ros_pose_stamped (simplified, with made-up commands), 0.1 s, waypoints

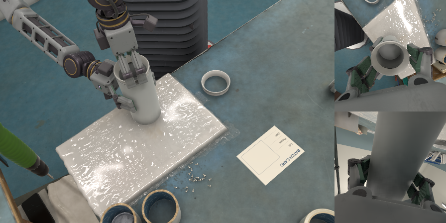R 596 28 112, 40 92 0, -92 40 0, 89. L 593 20 211, 0 0 -100, 88 48 0, 88. Camera 1044 241 742, -52 -18 -84, -14 98 -12
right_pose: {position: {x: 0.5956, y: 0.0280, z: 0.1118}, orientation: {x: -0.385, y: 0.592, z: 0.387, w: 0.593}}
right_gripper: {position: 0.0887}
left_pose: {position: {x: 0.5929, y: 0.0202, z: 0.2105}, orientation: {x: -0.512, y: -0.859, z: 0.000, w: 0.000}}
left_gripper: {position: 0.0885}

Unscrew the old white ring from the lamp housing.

right_pose: {position: {x: 0.5964, y: 0.0275, z: 0.1122}, orientation: {x: -0.379, y: 0.595, z: 0.391, w: 0.591}}
right_gripper: {position: 0.0789}
left_pose: {position: {x: 0.5927, y: 0.0199, z: 0.2098}, orientation: {x: -0.268, y: -0.964, z: 0.002, w: 0.003}}
left_gripper: {position: 0.0799}
